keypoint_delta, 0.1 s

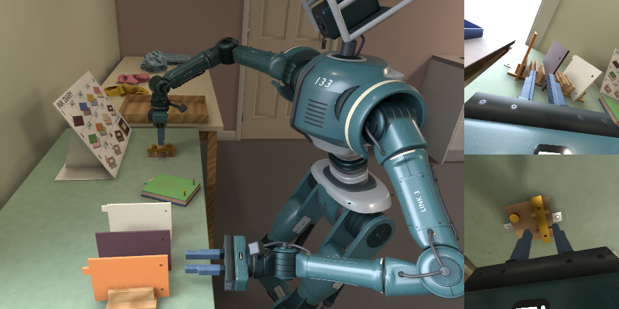R -242 541 1182, -1 100 0, 12 0 -99, 40. L -61 542 552, -100 -1 -6, -5 -24 97, 22. Base. Camera 604, 2 45 89, 100 -5 0

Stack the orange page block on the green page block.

R500500500 L495500479499506491503494489
